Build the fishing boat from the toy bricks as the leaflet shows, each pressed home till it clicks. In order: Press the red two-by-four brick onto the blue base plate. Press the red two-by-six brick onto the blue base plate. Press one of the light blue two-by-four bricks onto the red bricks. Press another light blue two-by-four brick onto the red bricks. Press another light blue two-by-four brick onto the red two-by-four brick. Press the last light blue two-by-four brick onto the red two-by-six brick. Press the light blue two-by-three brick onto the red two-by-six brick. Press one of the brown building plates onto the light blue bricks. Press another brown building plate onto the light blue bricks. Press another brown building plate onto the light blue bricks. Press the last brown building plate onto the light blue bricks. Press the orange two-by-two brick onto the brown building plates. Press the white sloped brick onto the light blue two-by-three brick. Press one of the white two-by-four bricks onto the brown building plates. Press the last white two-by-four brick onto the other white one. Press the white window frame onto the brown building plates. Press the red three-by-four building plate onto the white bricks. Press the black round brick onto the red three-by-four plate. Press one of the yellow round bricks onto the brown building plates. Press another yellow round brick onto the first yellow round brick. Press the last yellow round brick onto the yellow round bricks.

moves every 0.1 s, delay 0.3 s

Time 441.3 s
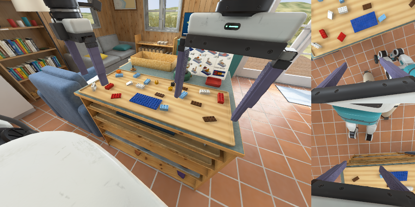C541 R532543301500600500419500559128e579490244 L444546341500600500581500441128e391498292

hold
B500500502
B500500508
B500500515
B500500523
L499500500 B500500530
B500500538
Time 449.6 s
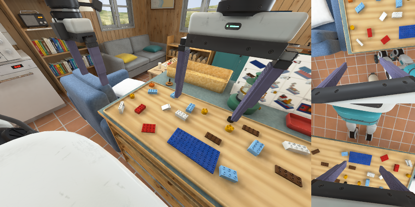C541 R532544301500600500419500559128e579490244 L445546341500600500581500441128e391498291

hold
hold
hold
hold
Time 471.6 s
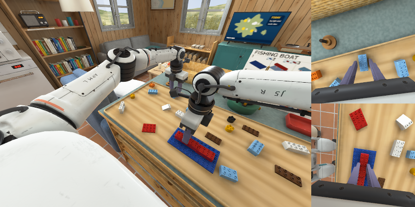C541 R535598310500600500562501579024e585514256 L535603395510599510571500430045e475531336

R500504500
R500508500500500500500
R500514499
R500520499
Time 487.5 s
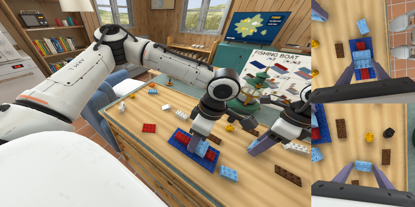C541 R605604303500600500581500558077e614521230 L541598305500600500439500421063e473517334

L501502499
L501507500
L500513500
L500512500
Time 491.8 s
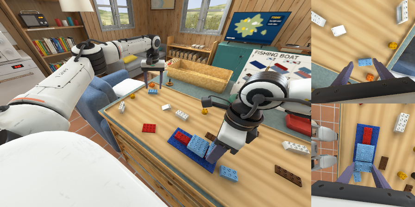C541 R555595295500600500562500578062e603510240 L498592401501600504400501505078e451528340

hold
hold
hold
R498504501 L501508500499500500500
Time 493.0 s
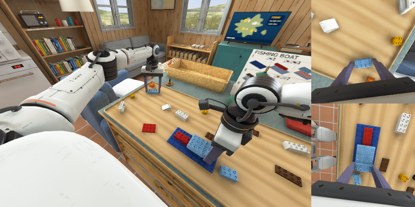C541 R553597295500600501562499578062e602510241 L497604404500600500400500508078e458533340

R500502500
R499507500
R499513500
R499512500
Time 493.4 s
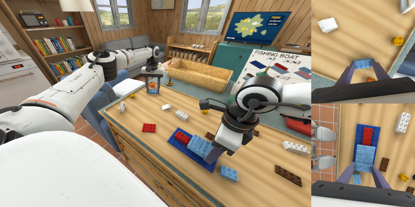C541 R554597295500600500562500578062e602511241 L498605404500600500400500508063e458534340

hold
R499506500
R499502500
R499501500
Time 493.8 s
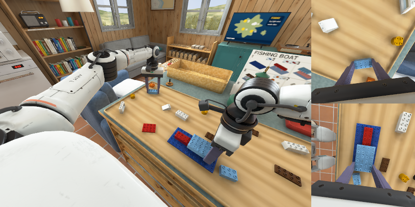C541 R554598296500600501562499578062e602511242 L498604404500600501400500508062e458534340

hold
hold
R500501500500500500511
hold
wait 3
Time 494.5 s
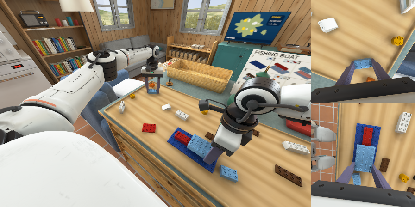C541 R554598295500600500562499578062e602511241 L497604404500600500400500508062e458534340

hold
R499495500e498494499 L500496499
R500486500 L501489498
R504478499 L505484489500497500500
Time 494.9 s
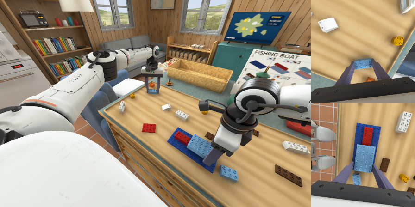C541 R554598295500600500562499578073e602511241 L497604404500600500400500508062e458534340

R511476497 L511484473500491500500
R523482494500500500460 L515486459499487500500
R538492490500500500460 L517490452499486500500
R549501487499500500460 L519493450499485500500e483490498
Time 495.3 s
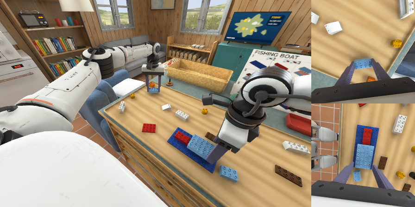C541 R555592295500600501562499578073e602508239 L499600400500600501400500504062e455531340

R552504487 L520495449499485500500
R553504487500501500500 L520496449498484500500
R553505486e516507470 L519496449498484500500
R552505487 L520496449499485500500
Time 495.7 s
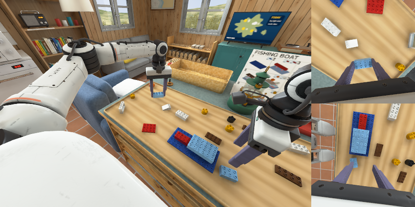C541 R572589290500600500562500578073e610508229 L507595379500600501402500482062e444527339

R552504487500500499466 L520496449499485500500e506491499
R550504487 L520496449499485500500e511490499
R546504488 L520496449499485500500e514491499
R537503491 L520496449499484500500
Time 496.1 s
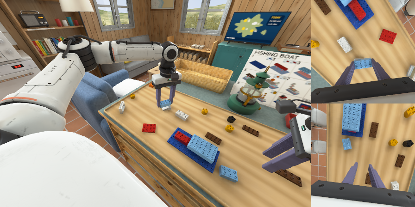C541 R596591285499600501563500578033e618512215 L516594357500600501409500460062e443524339

R525502494 L519495450499484500500
R513501497 L519496450499485500500
R505501499 L519498450499485500500e527490496
L517502457499487500500e526490495
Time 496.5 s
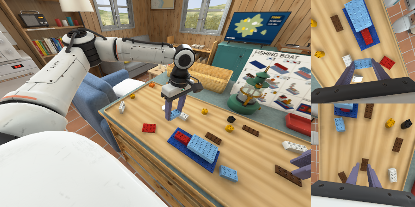C541 R614592280499600500563500578029e622516206 L525592334500600501421500439062e449520338

L513505468499490500500e522496496
L508508480499494499500
L503509491
L500507498500500500500
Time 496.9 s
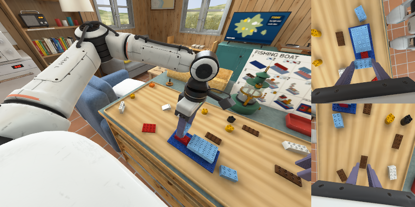C541 R616593280500600500563500578029e622517205 L533591314499600500435500424062e460516337

L500504500
hold
hold
hold
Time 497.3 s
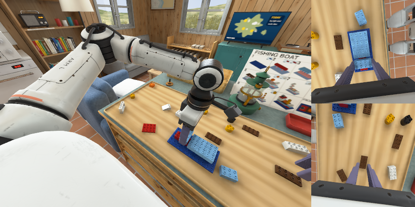C541 R616593280500600500563500578029e622517205 L534595311500600500438500422062e464517336

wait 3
L502504499
L504507498
L503507499
L502504500
L500502500
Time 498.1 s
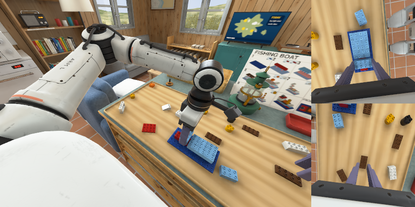C541 R616593280500600500563500578029e622517205 L534595310500600500438500422062e465517336

L499501501
hold
L499501499
L499501499
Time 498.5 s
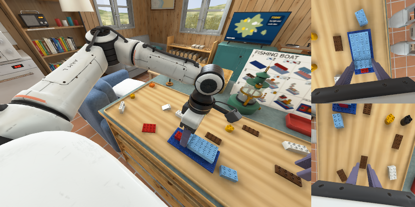C541 R616593280500600500563500578029e622517205 L535597310500600500438500422062e466518336

L500502500
L500507500
L500513500
R500500500 L500512500
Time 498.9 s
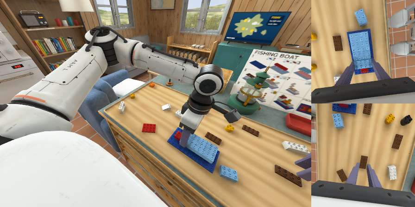C541 R616593280500600500563500578029e622517205 L535598310500600500438500422062e466518336

hold
L500506500
L500502500
L500501500
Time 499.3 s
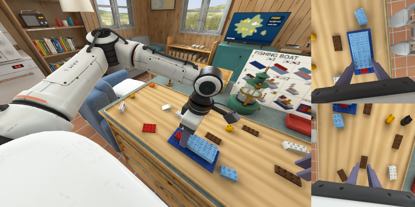C541 R616593280500600500563500578029e623517205 L535599311500600500438500422062e466519337

hold
hold
hold
L500501500500500500511
hold
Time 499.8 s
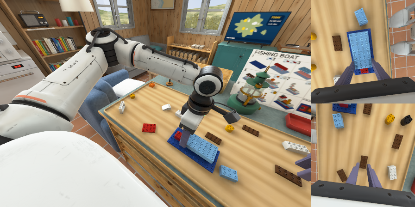C541 R616592279500600500563500578029e622517205 L535598310500600500438500422062e466519336

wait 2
L500499500
L500492500
L501485500
L505481496500499500500e503488496
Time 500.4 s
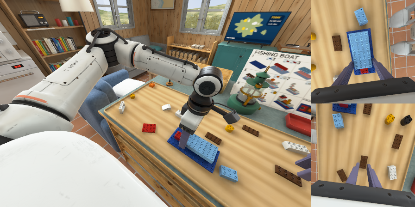C541 R616592279500600500563500578029e622517205 L535599310500600500438500422073e466519336

L510481490500497500472e510486494
L517485482500495500500e521488491
L525491476500494500500
L530497470500493500500
